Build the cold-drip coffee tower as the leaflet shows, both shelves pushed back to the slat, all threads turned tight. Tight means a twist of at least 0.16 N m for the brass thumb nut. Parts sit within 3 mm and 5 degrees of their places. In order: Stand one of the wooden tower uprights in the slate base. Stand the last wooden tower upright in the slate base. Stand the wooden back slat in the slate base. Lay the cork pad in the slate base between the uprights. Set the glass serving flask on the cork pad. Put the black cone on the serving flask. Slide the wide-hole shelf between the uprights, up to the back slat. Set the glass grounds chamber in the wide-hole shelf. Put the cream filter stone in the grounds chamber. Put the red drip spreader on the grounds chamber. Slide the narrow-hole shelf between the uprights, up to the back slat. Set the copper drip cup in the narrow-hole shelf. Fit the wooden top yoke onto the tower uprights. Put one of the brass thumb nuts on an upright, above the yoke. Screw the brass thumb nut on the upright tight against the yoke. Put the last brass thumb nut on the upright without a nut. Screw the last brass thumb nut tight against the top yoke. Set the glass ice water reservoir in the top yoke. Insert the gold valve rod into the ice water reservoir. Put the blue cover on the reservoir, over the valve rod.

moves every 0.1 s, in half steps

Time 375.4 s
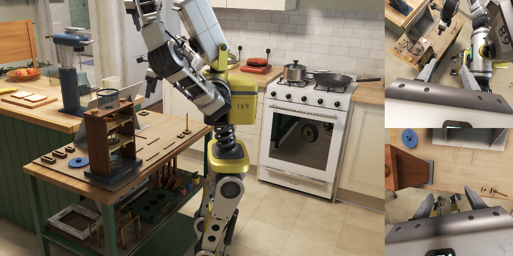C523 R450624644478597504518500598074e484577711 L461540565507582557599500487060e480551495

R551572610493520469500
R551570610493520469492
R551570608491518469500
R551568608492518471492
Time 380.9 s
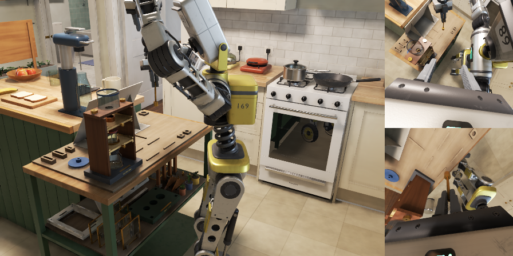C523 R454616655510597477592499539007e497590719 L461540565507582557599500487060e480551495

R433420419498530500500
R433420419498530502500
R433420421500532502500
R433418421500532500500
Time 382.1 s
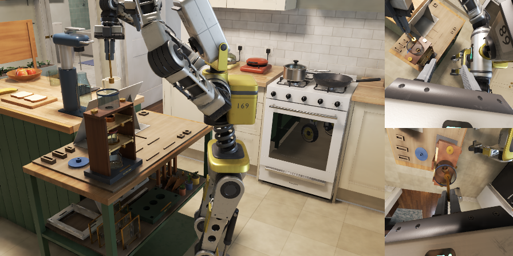C523 R415575601499597474600500495007e461556664 L461540565507582557599500487060e480551495

R475540453500490500500
R487558480
R495564497
R498562502500498500500
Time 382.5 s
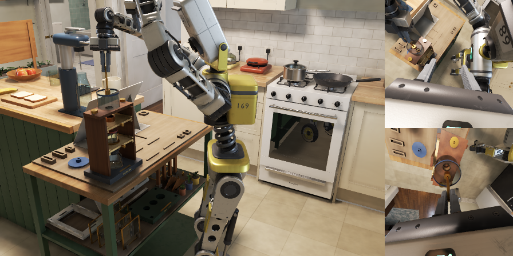C523 R413588597500597474600500499007e457560661 L461540566507582557599500487060e480551495

R500552500
R500540500
R500528502
R500516502
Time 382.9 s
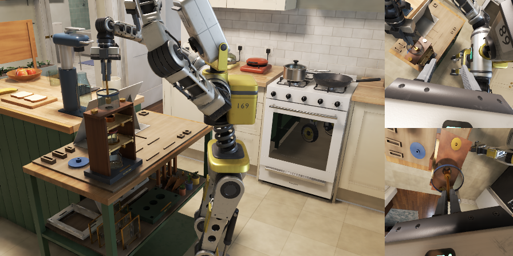C523 R413596597500597474600500500007e456564665 L461540565507582557599500487060e480551495

R500506500
R500502500
hold
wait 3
R502502500
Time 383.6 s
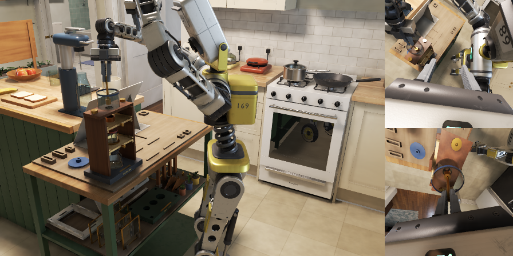C523 R413596597500597474600500500007e456565665 L461540565507582557599500487060e480551495

R502506500
R502510502
R500512502
R500512500
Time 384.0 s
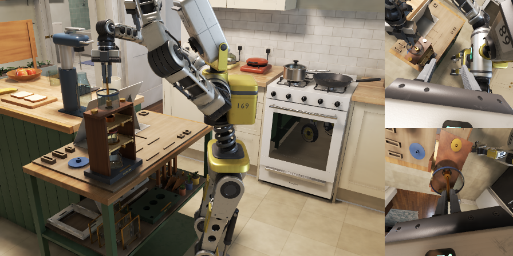C523 R413598598500597474600500500007e456565666 L461540565507582557599500487060e480551495

R500510500
R500510500
R500510500
R500510500
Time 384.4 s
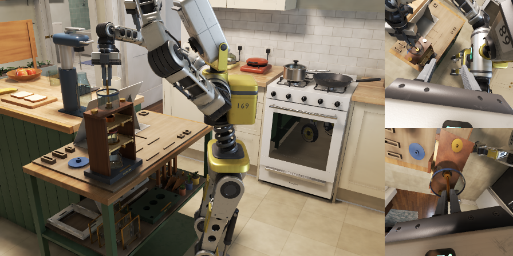C523 R413601597500597474600500500007e455566667 L461540565507582557599500487060e480551495

R500510500
R500512500
R500512500
R500512500
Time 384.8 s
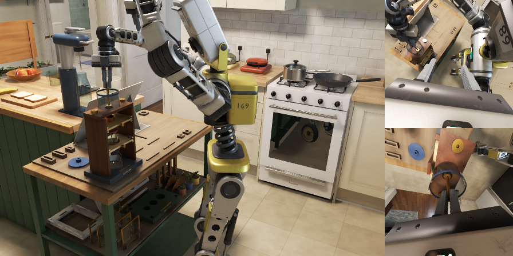C523 R413603597500597474600500500007e455567668 L461540565507582557599500487060e480551495

R500510500
R500510500
R500508500
hold
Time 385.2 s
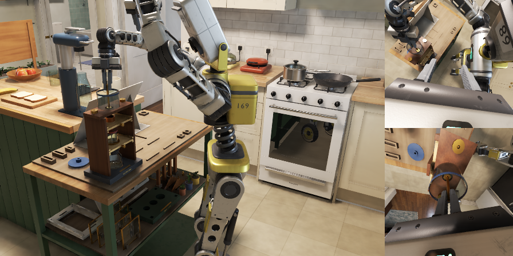C523 R413605597500597474600500500007e455568668 L461540565507582557599500487060e480551495

hold
R500502500500500500519
hold
hold
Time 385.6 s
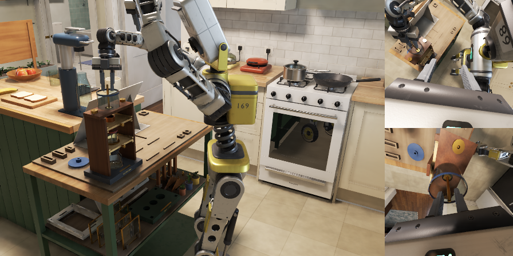C523 R413605597500597474600500500026e455568668 L461540565507582557599500487060e480551495

hold
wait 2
R500490500
R500480500
R500462500
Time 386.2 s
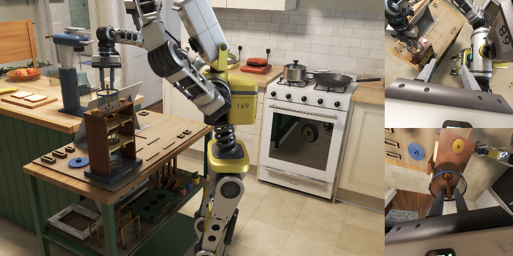C523 R413603597500597474600500499026e455568668 L461540565507582557599500487060e480551495

R501450504500498500500
R504450514504488501500
R504462530510476500500
R506488554519456503500
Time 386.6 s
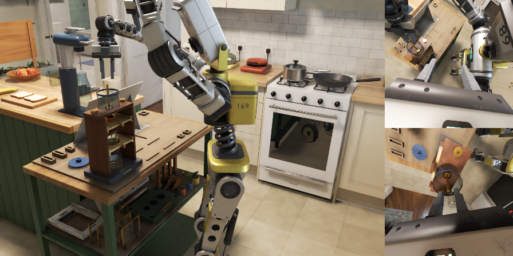C523 R413593602503598479599500512026e456564665 L461540565507582557599500487060e480551495

R507512574525440506500
R505528588530430510500
R499534589531424516503e514500542
R484532571529422520500e516498536
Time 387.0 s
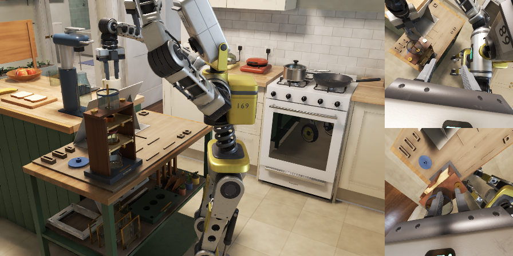C523 R414599620498600501580501561029e458564672 L461540565507582557599500487060e480551495

R465528548526420522504
R442524519522420525500
R424522495519420530503
R416520480513422532500
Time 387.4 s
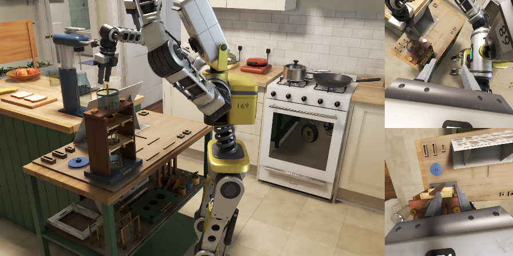C523 R401604623475597508533500594036e458566674 L461540565507582557599500487060e480551495

R413518475507422535504
R413516471501420536500
R414516468497420535504
R414516466493422533500
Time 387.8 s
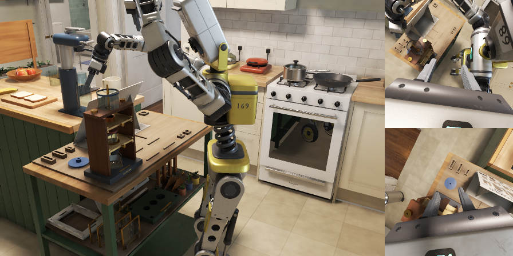C523 R383608617453587488475500597044e455573676 L461540565507582557599500487060e480551495

R418516466487422534503
R426522467482426531500
R435530471482436525500
R454552479485456519500
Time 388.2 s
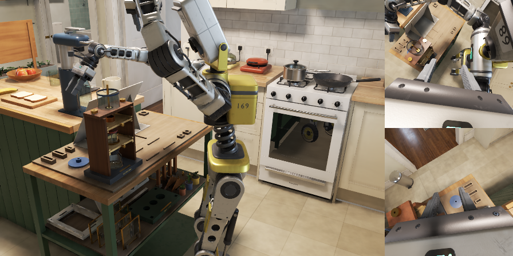C523 R368614610451575454432500573047e452586677 L461540565507582557599500487060e480551495

R472574486490474512500
R489594494493490505500
R500604500496502503500
R505612503498506502500e507542517
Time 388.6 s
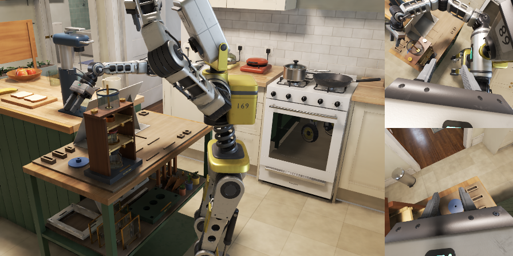C523 R366634609451571449428500569047e452599678 L461540565507582557599500487060e480551495

R505612503500506500500e505544507
R506612501500508498500e504546501
R509608503500508500500
R514606510
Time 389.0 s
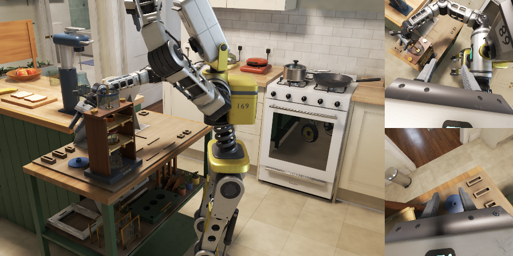C523 R368658610449571451431500572047e453608679 L461540565507582557599500487060e480551495

R517598518
R522592525500498500500
R526582526
R524572523500498500500
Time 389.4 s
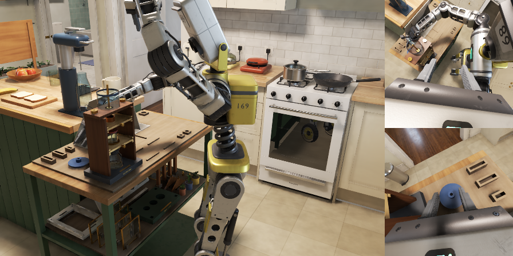C523 R372675614449571451430500572047e456617682 L461540565507582557599500487060e480551495

R519560517500498500500
R510542511500498500500
R505524503
hold
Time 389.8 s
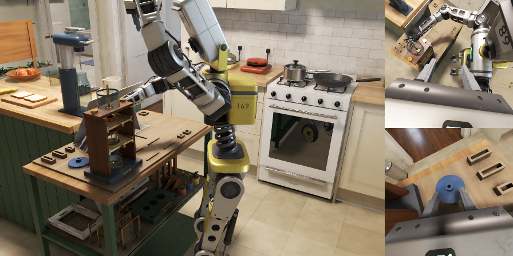C523 R375685617450571450430500571047e458622683 L461540565507582557599500487060e480551495

R500502500
hold
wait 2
R495504497
R491510491
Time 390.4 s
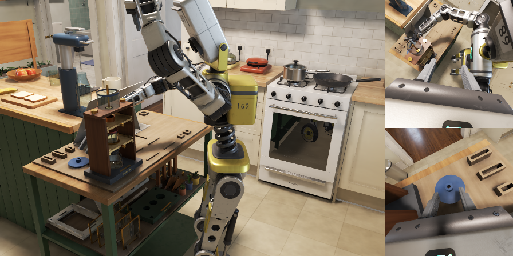C523 R374685616450571450430500571047e458623682 L461540565507582557599500487060e480551495

R485520484
R479528481
R477532479
R479528481
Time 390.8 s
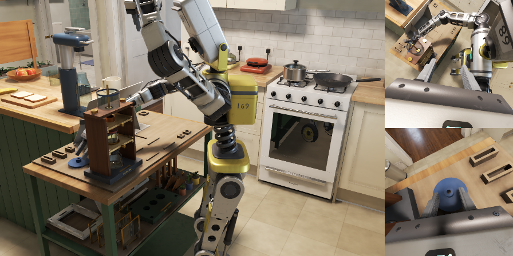C523 R370691612450571450429500571047e456627674 L461540565507582557599500487060e480551495

R486520486
R493510493
R496504499
hold
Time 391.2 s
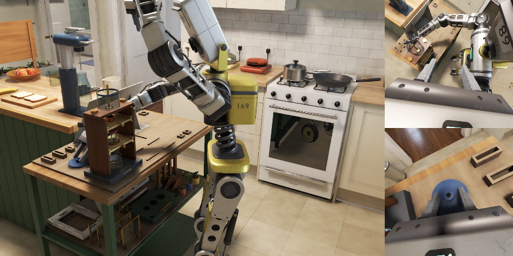C523 R368693611450571450430500571047e455629670 L461540565507582557599500487060e480551495

hold
hold
R500500500500500500460
R500500500500500500460
R500500500500500500467
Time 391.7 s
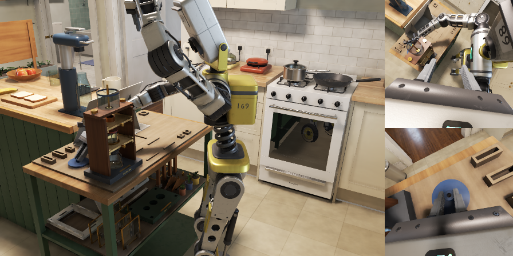C523 R368693611450571450430500571022e455629670 L461540565507582557599500487060e480551495

hold
hold
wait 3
R500494500
R500482500
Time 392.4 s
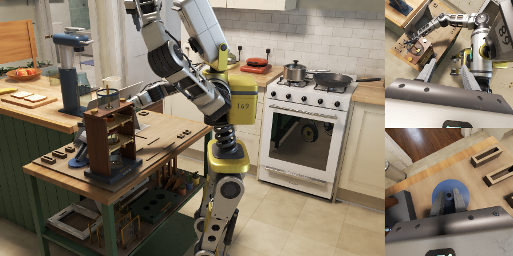C523 R368692611450571450430500571022e455629670 L461540565507582557599500487060e480551495

R500458500
R500436498500502500500
R498412498500504500500
R497396496
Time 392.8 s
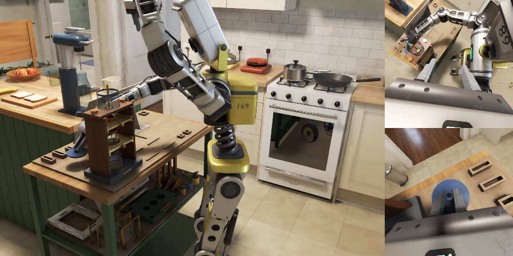C523 R368677610449571451431500572022e454621675 L461540565507582557599500487060e480551495

R497384496500502500500
R495380495
R495376495500498500500e491434509
R495372497500494500500
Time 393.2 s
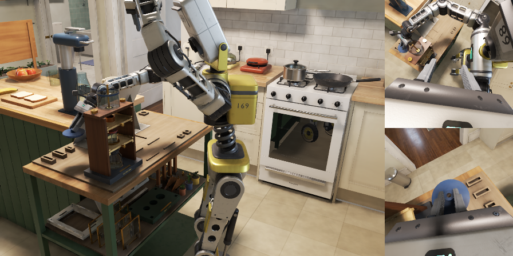C523 R367652609449571451431500572022e453608679 L461540565507582557599500487060e480551495

R496368499500492500500
R495368497500490500500
R497368496500490500500
R503370495500490500500
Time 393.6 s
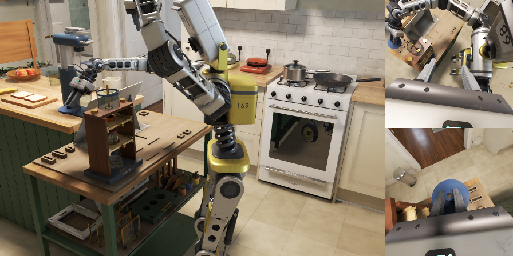C523 R366624609453571448426500567022e452596678 L461540565507582557599500487060e480551495

R523378490500488500500
R547388487500486500500
R572400483500484500500
R590410480500482500500
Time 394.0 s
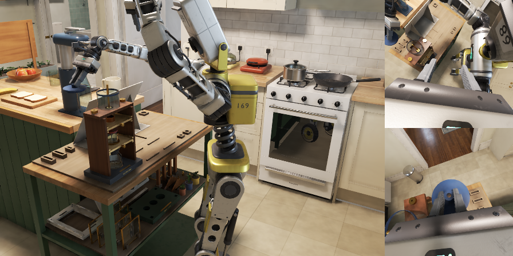C523 R378600606458571443419500559022e453585680 L461540565507582557599500487060e480551495

R601420475500482500500
R607430472500484500500
R609446469500488498500e529468530
R607466470
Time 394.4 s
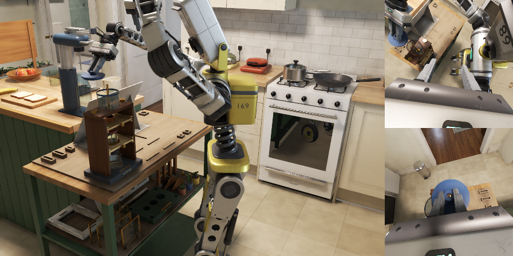C523 R400587600464571439414500551022e459578686 L461540565507582557599500487060e480551495

R587490475
R564508480
R533520489
R512522496
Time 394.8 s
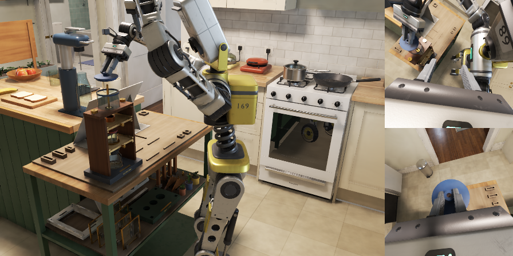C523 R412588597464571439414500551022e462576690 L461540565507582557599500487060e480551495

R502518500
R500510500
hold
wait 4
R500502500
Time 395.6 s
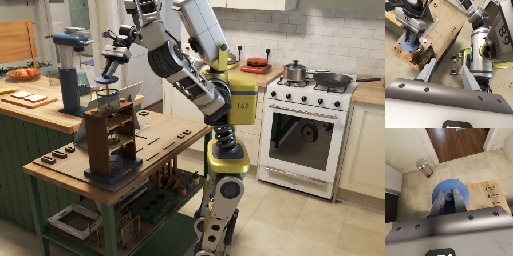C523 R412590597465571439414500550022e462577690 L461540565507582557599500487060e480551495

R502506500
R502510500
R500512500
R500512500
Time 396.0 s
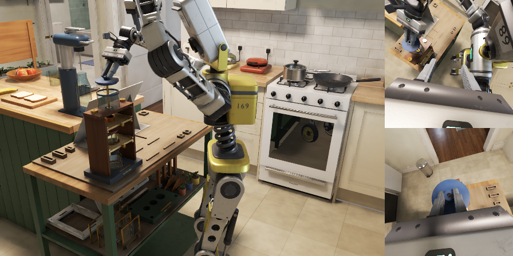C523 R412592597465571439414500550022e462578691 L461540565507582557599500487060e480551495

R500512500
R500512500
R500512500
R502510500
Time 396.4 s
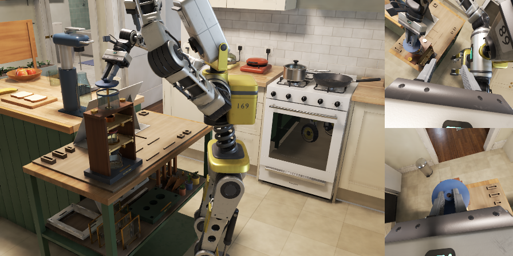C523 R412595597465571439414500550022e462579691 L461540565507582557599500487060e480551495

R500510500
R500512500
R500512500
R500512500
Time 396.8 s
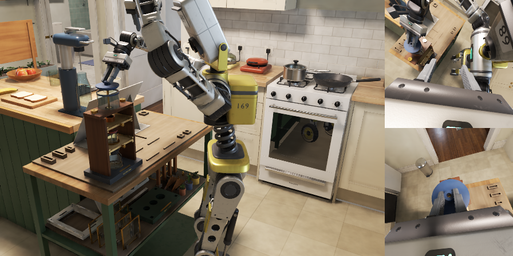C523 R412597597465571439414500550022e462580692 L461540565507582557599500487060e480551495

R500512500
R500512500
R500510500
R500510500
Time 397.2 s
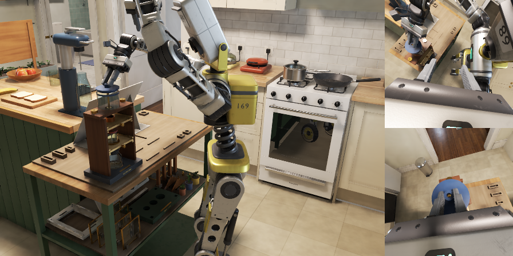C523 R412600597465571439414500550022e462581692 L461540565507582557599500487060e480551495

R500512500
R500512500
R500512502
R500508500
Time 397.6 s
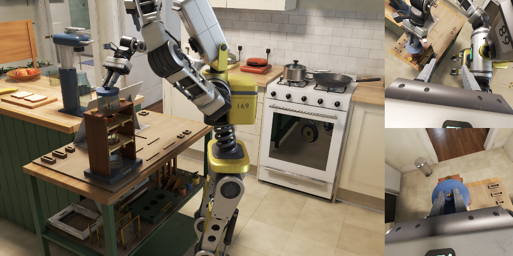C523 R412602597465571439414500551022e462583693 L461540565507582557599500487060e480551495

hold
hold
hold
R502502500500500500520
hold
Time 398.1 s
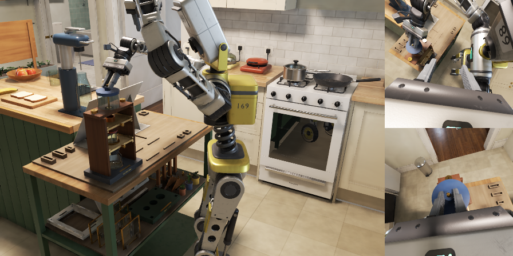C523 R412603597464571439414500551022e462583693 L461540565507582557599500487060e480551495

hold
hold
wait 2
R498490500
R500478500
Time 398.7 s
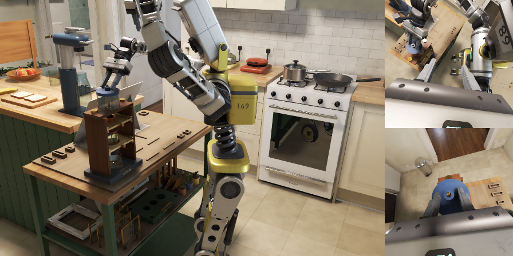C523 R412602597465571439414500551042e462583693 L461540565507582557599500487060e480551495

R502458500
R509444503
R528440514
R554446524e530472526
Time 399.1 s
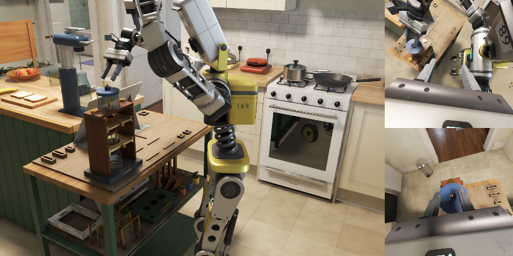C523 R415592598465571439414500551042e463578692 L461540565507582557599500487060e480551495

R583456538e547478545
R606466547500500500506e559488556
R611474550e563496557
R602478547500500500522
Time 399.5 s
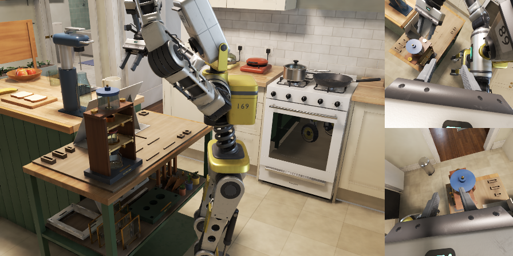C523 R435584607464571439414500551048e475575703 L461540565507582557599500487060e480551495

R576484533
R547492519
R520496509
R505498503
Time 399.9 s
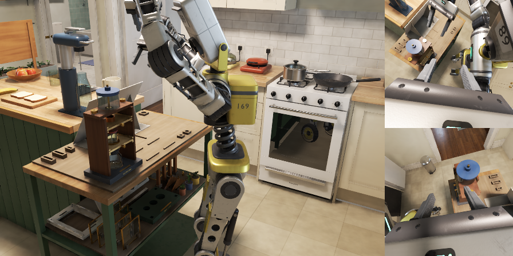C523 R446582612464571439414499551070e481575708 L461540565507582557599500487060e480551495

R500500500
hold
hold
hold
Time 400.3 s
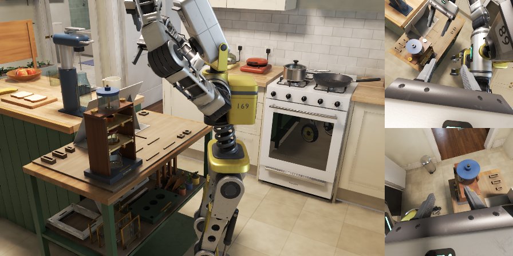C523 R446581612464571439414500551070e481575708 L461540565507582557599500487060e480551495

hold
hold
hold
hold
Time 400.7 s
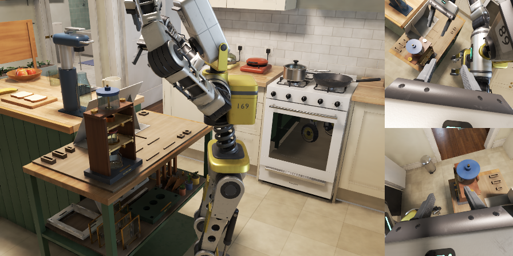C523 R446581612464571439414500551070e481575708 L461540565507582557599500487060e480551495

done
